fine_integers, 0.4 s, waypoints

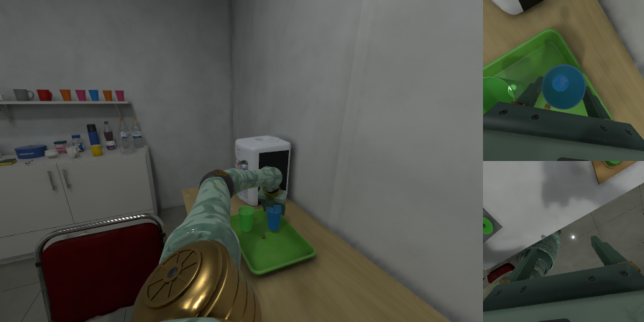R 324 -335 236, 0 -1 -100, -4 -100 1, 102. L 358 827 105, 23 34 -91, 85 -53 2, 73. Base. Head 83 17. Camera 118 93 570, 12 95 -30, 99 -12 0
32390,-33523,23557,31262,-701,54,10195,35754,82683,10530,-25348,-14122,-5503,7315,0,0,0,14457,2993

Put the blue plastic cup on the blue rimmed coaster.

32333,-33593,23569,31267,-700,62,10195,36597,79074,14943,-25379,-14134,-5537,7057,-15,27,6,14341,3007
